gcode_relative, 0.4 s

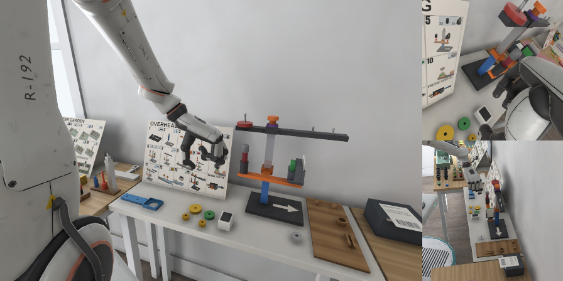R 500 177 199, 0 -1 -100, 72 -70 1, 39, tips 21 25 167, 21 108 169, 9 62 105, -14 57 93, -30 56 85. Camera 74 -211 481, 72 62 -31, 65 -76 1

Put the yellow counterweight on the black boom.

G91 G1 X-7.4 Y26.8 Z-87.7 A0.1 B-0.1 C3.3 S38.5
